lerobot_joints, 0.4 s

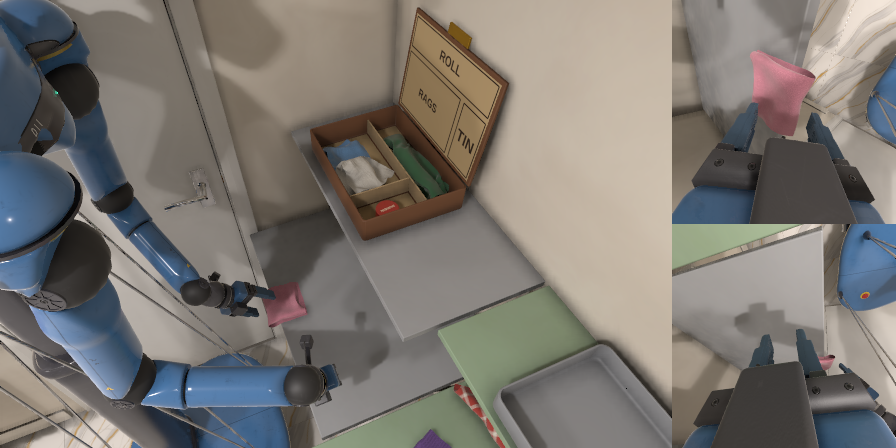R joints 20 -15 101 24 -78 69, 384 -232 122, 28 33 -90, -96 10 -26, 35. L joints -62 -23 83 -51 -51 5, 298 90 37, 67 2 -74, -74 -3 -67, 71. Torso joints 839. Base. Camera 303 -669 1196, 20 63 -75, 93 -36 -5
{"right_j1.pos": 20.1, "right_j2.pos": -14.7, "right_j3.pos": 100.7, "right_j4.pos": 24.2, "right_j5.pos": -77.8, "right_j6.pos": 69.4, "right_grip.pos": 37, "left_j1.pos": -62.3, "left_j2.pos": -23.1, "left_j3.pos": 82.8, "left_j4.pos": -50.8, "left_j5.pos": -51.1, "left_j6.pos": 4.6, "left_grip.pos": 76, "t1.pos": 839.2, "forward.pos": 0.0, "left.pos": 0.0, "turn_left.pos": 0.0}

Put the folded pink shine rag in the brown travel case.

{"right_j1.pos": 20.1, "right_j2.pos": -14.7, "right_j3.pos": 100.7, "right_j4.pos": 24.2, "right_j5.pos": -77.8, "right_j6.pos": 69.4, "right_grip.pos": 37, "left_j1.pos": -60.0, "left_j2.pos": -23.1, "left_j3.pos": 81.7, "left_j4.pos": -50.6, "left_j5.pos": -47.9, "left_j6.pos": 1.4, "left_grip.pos": 72, "t1.pos": 839.2, "forward.pos": -0.1, "left.pos": 0.0, "turn_left.pos": 0.0}
